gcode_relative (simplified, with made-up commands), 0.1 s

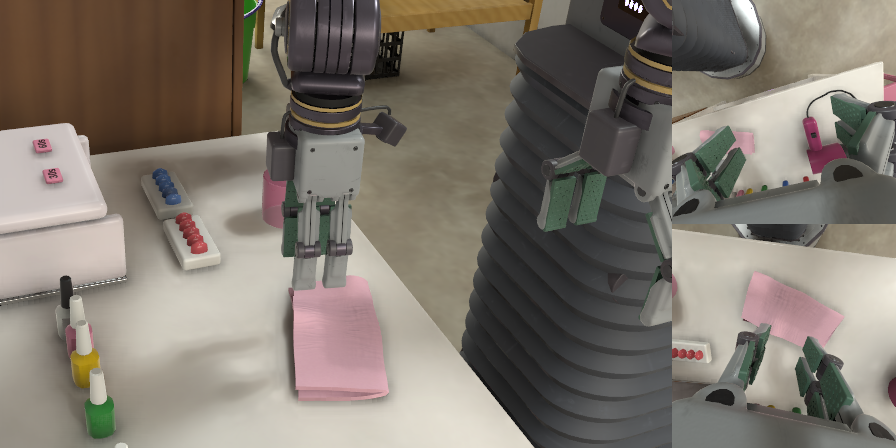R 561 81 106, 1 0 -100, 18 98 0, 45. L 428 332 234, 0 0 -100, 0 100 0, 112. Camera 871 748 618, -37 -75 -54, -91 40 7

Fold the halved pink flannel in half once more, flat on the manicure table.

T1 G91 G1 X-6.3 Y1.6 Z-12.2 A0.0 B0.0 C-1.8 S83.8
